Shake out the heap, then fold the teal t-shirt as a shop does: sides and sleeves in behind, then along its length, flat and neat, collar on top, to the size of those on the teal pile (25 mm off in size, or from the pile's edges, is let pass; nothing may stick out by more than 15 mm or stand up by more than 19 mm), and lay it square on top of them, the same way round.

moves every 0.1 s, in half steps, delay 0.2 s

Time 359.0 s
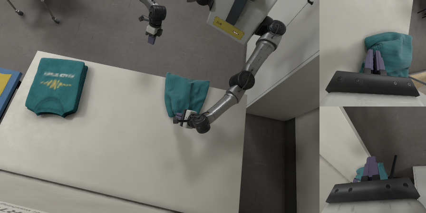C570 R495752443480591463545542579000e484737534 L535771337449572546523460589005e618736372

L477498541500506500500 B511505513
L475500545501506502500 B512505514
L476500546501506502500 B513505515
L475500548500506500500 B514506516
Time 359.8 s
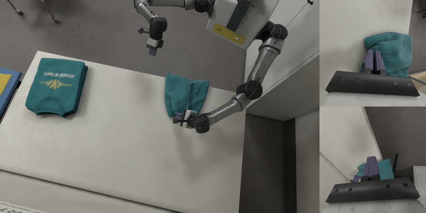C570 R497751421483591462538542582000e479737511 L535771337448572546523460589005e628740360

L473500555500508500500 B516506518
L476500555500506500500 B516505518
L473500557500506500500 B516505518
L471498559500508500500 B516504519
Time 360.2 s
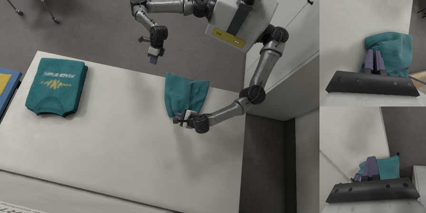C570 R499751407485591461533542584000e476737496 L535771336449572546523460589005e631741354

L476500555500508500500 B516504518
L476500552500508500500 B516504517
L479500549500506500500 B515504517
L478500548501506502500 B515504517
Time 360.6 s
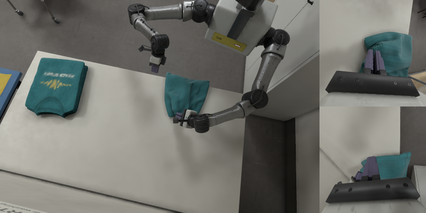C570 R501751394487591460529542586000e474737481 L535771337448572546523460589005e634742349

L481502545500506500500 B514503515
L482500544500506500500 B513502514
L481498542500506500500 B512502513
L483500538500506500500 B511502512
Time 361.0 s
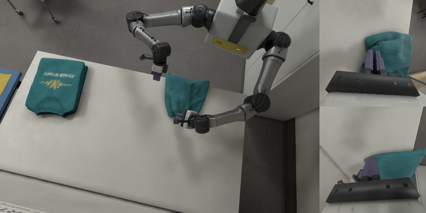C570 R504752381489591459525542587000e472737467 L536771336448572546523460589005e636743344

L488500532500504500500 B510502511
L489500528500504500500 B509501510
L490500525 B508501509
L490500522500502500500 B506501507
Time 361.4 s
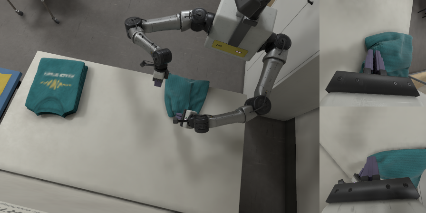C570 R506751372490591459521542588000e471737457 L536771336448572546523460589005e637743341

L495500515500502500500e497492500 B505501505
L496500511 B503501504
L498500507 B502500503
hold
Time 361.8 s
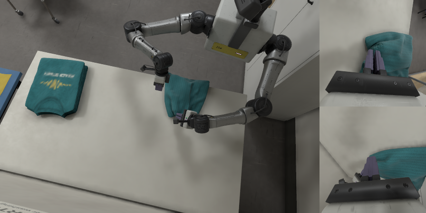C570 R507751367491591459520542589000e470737451 L536771336448572546522460589005e638742339

hold
hold
hold
hold
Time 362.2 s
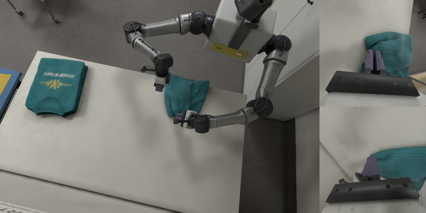C570 R507751366491591459519542589000e470737450 L536771336448572545522460589005e638742338

hold
hold
R500500500503504497500
R501500502505508493500
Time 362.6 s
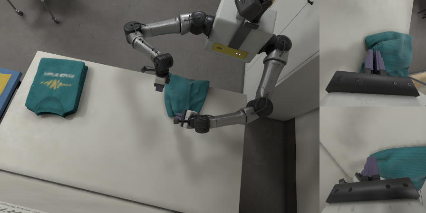C570 R507751366491591459519542589000e470737450 L536771336448572546522460589005e638742338

R501500502508514491500
R500502500512520487500
R502502499513522484500
R503502500513522484500
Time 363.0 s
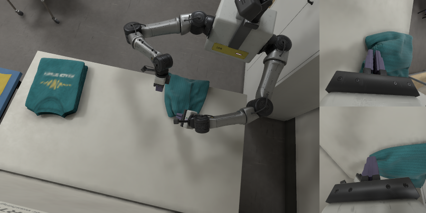C570 R507752366493592462526538589000e470737449 L536771336448572546522460589005e638742338

R503502500514520485500
R502504499514520485500
R503504497513522484500
R503504497513522484500
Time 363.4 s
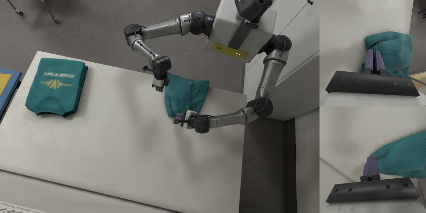C570 R508752366498596471542527587000e471737445 L536771336448572546522460589005e638742338

R503504497514522485500
R505506496514522485500
R505506493513522484500
R503506495513522484500
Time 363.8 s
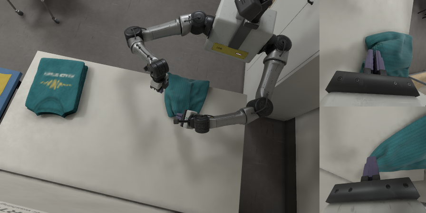C570 R508753366506598482559511580000e472738442 L536771336448572546522460589005e638742338

R503506495513522484500
R505506493514520485500
R506506492514520485500
R505508490513522484500
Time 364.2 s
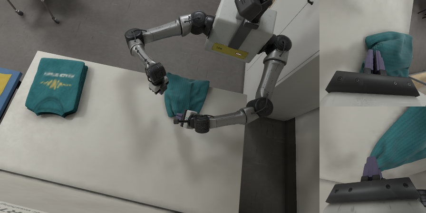C570 R509754364515598489572496569000e472739439 L536771336448572546522460589005e638742338

R505508490513522484500
R506508492513522484500
R508510491513522484500
R507510489513522484500
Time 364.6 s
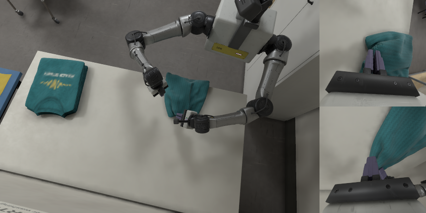C570 R510756363525597496581481556000e473741436 L536771336448572546522460589005e638742338

R508510488514522485500
R508510488514522485500
R507512486513520484500
R507512486513520484500
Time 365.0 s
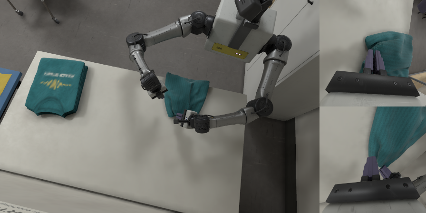C570 R512758360536593500586467540000e474743434 L536771336448572546522460589005e638742338

R510514487513522484500
R510514487513522484500
R508514485513522484500
R510516484512520487500e503506495
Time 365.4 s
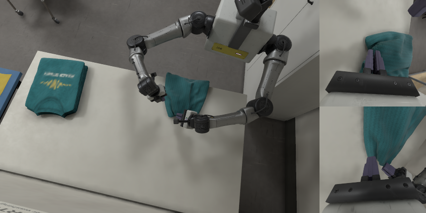C570 R513760358546589503586455525000e475745432 L536771336448572546522460589005e638742338

R516526481509508489500
R522536479505498493500
R529552475503490497500
R532556476500488500500
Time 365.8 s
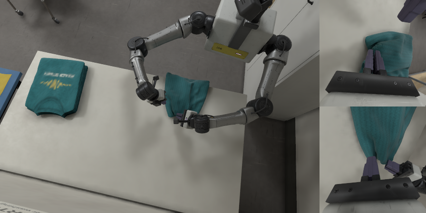C570 R516764354556583504582444507000e477747430 L536771336448572546522460589005e638742338

R526546481500490500500
R515528490500494500500
R505516496
R502510499
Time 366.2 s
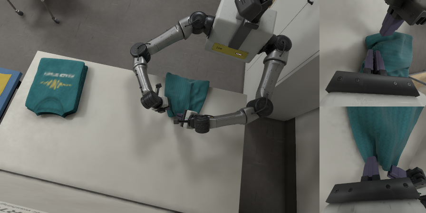C570 R522775349557582509581442512000e480752424 L536771336448572546522460589005e638742338

R502510499
R503512500
R503514500
R502514499
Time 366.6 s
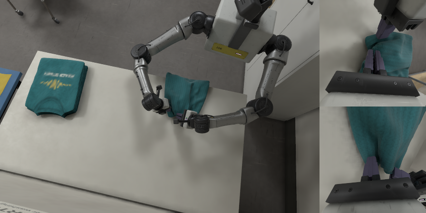C570 R523778349557582510581443513000e481754423 L536771336448572546522460589005e638742338

R502514499
R502512499
R500508500
R500504500
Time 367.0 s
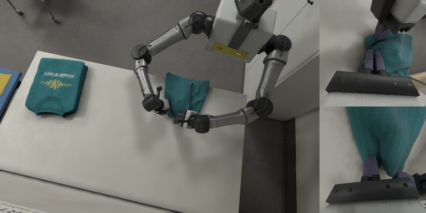C570 R523780349557582510581443513000e482755423 L536771336448572546522460589005e638742338

R497502500
R496502501500504500500
R490502501500508500500
R487500500500510500500
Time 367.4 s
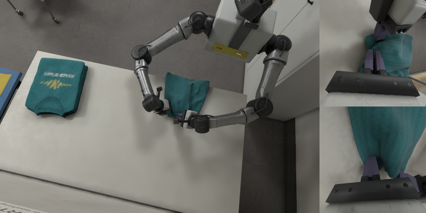C570 R523782348557582510581442513000e482755423 L536771336448572546522460589005e638742338

R486500502500510500500
R486500502498510501500
R486500502498512501500
R486500502500512500500
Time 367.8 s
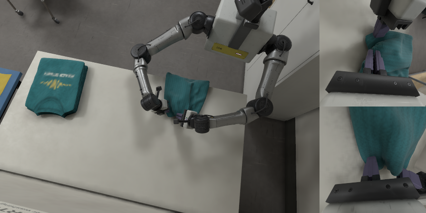C570 R521782349557582506581442508000e481755426 L536771336448572546522460589005e638742338

R486500502500510500500
R486500502500510500500
R486500502500512500500
R486500502500512500500
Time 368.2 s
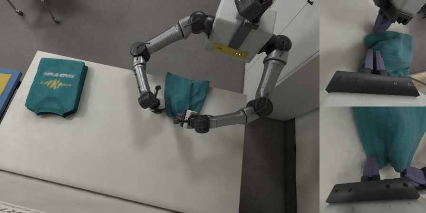C570 R518782349557582501582443501000e479755429 L536771336448572546522460589004e638742338

R486500502500512500500
R486500502500510500500
R486500502500510500500
R488500502500512500500
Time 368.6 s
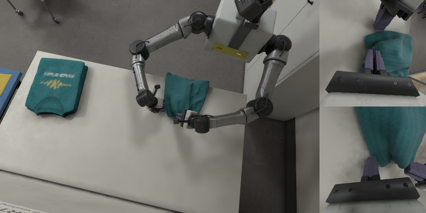C570 R515782349557582496582443494000e478755432 L536771336448572546522460589004e638742338

R488500502500510500500
R491500502500508500500
R493500501500506500500
R496500501500504500500
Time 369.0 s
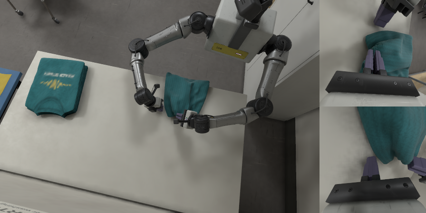C570 R512782350556582492581443488000e477755434 L536771336448572546522460589004e638742338

hold
hold
hold
R502492499500498500500
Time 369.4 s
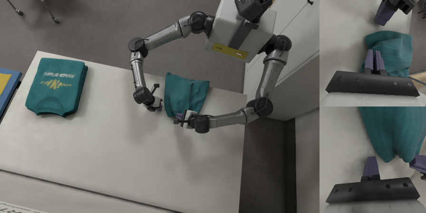C570 R511782350556582490581443485000e476754435 L536771336448572546522460589004e638742338

R504484499500494500500
R510476499500488500500e501488489
R514472498500484500500e501482483
R517476499500482500500e504488480
R519484497500482500500
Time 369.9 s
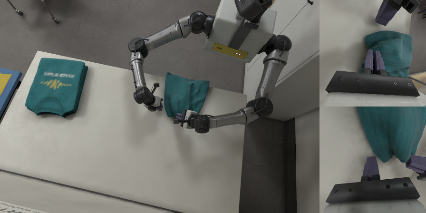C570 R512779350557582492581443489000e477753434 L536771336448572546522460589004e638742338

R521494497500482500500
R521498497500484500500
R521500497500484500500
R523502496500482500500
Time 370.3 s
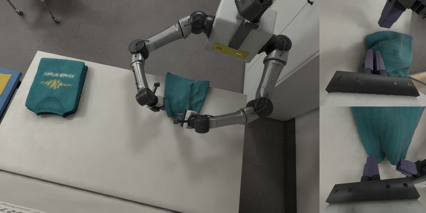C570 R516776350557582500582443500000e478752429 L536771336448572546522460589005e638742338

R523504496500484500500
R523504496500488500500
R517504499500490500500
R510504499
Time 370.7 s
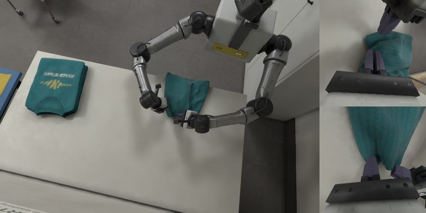C570 R520776349557582506582443509000e480752425 L536771336448572546522460589005e638742338

R504504499500498500500
R502506499
R502508499
R502512499
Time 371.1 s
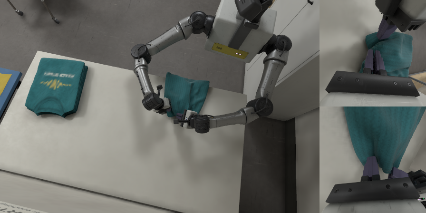C570 R523777349556582509581443514000e481753423 L536771336448572546522460589005e638742338

R502514499
R500514500
R501512502
R501512502
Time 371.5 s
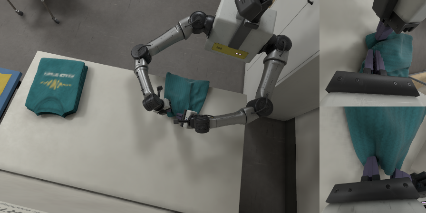C570 R524779348556582509581443514000e481754423 L536771336448572546522460589005e638742338

R502512499
R502512499
R502508499
R500506500
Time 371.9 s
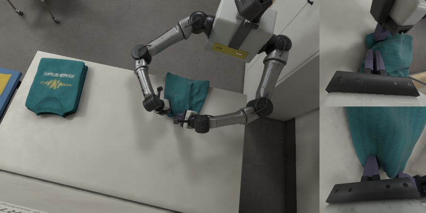C570 R524782348556582509581443514000e482755423 L536771336448572546522460589005e638742338

hold
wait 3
R497504500500502500500
R493504501500504500500
R491504502500506500500
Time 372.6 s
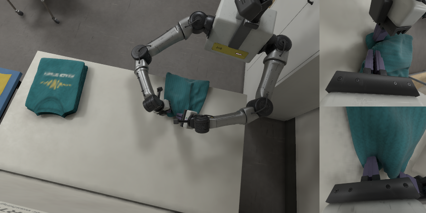C570 R524782348557582509581443514000e482756423 L536771336448572546522460589005e638742338

R491504502501506502500
R490504503501506502500
R488504502500508500500
R490504503500508500500
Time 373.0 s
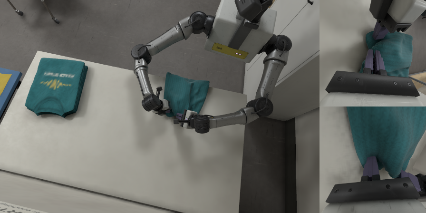C570 R522782348557582507581443511000e481756425 L536771336448572546522460589004e638742338

R490504503501506502500
R491504502501504502500
R493504501500504500500
hold
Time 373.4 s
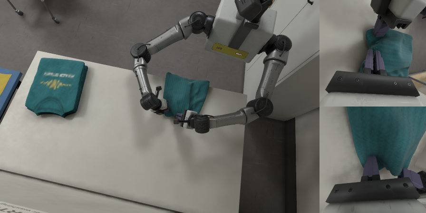C570 R520782349557582504582443507000e480755427 L536771336448572546522460589004e638742338

hold
hold
R497504503501502502500
R494504502501506502500
R491504502501510502500
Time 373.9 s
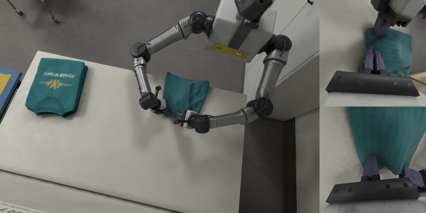C570 R520782349558582503582442506000e480755427 L536771336448572545522460589004e638742338

R488504502500512500500
R487504503500512500500
R486504502503512500500
R486504502503514500500
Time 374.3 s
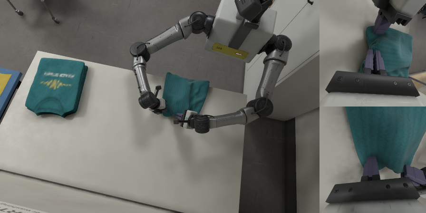C570 R518782349557582500582443501000e479755429 L536771336448572545522460589004e638742338

R487502500500514500500
R488504502500512500500
R490504503500510500500
R491502502501508502500
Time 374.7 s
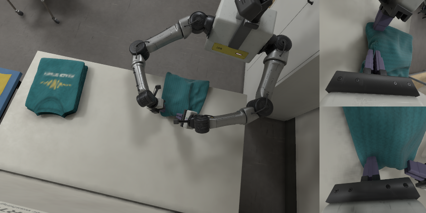C570 R516782349557582495581442493000e478755432 L536771336448572545522460589004e638742338

hold
R498504501500502500500
hold
hold
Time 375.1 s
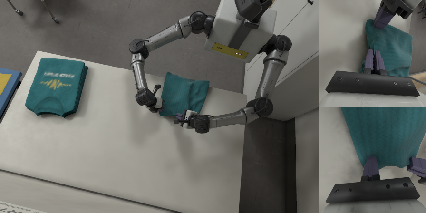C570 R514782349557582492581443488000e477755433 L536771336448572545522460589004e638742338

hold
hold
L500500500500500500536
hold
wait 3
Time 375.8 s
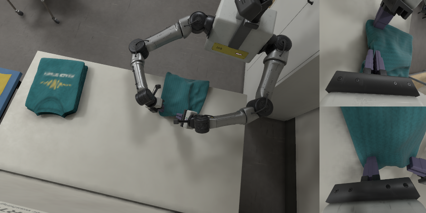C570 R514782349557582491581442488000e477755434 L536771336448572545522460589008e638742338

hold
hold
hold
L500498500
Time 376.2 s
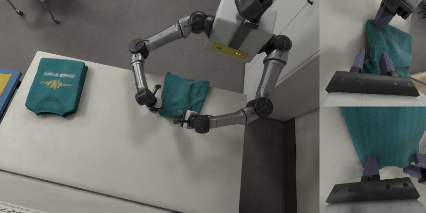C570 R514782349557582491581442488000e477755434 L536771336448572545522460589040e638742338

L502486499496500501500
L505472496491500502505
L512466492485502505500
L519468489481502506500
L528486484477502507500
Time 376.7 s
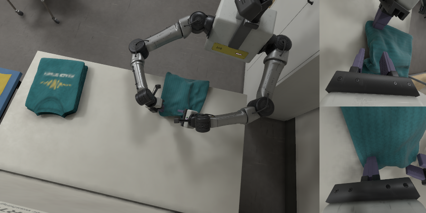C570 R514782349557582491581442488000e477755434 L536768336448573543523463590040e639740338

L535502483477504507500
L541516483480504504500
L542520485483502504500
L532520488487502503500
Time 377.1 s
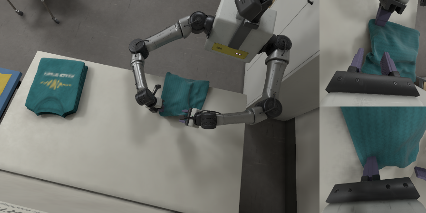C570 R514782349557582491581442488000e477755434 L542765332445577532526479594045e647736335

L520516493491502502500
L509508498
hold
hold
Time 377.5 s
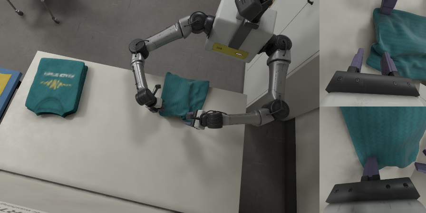C570 R514782349557582491581442488000e477755434 L549769330443579525528489595045e655737333

L500504500500502500500
L500510500498506501500
L501518502498510501500
L503524500496514501500
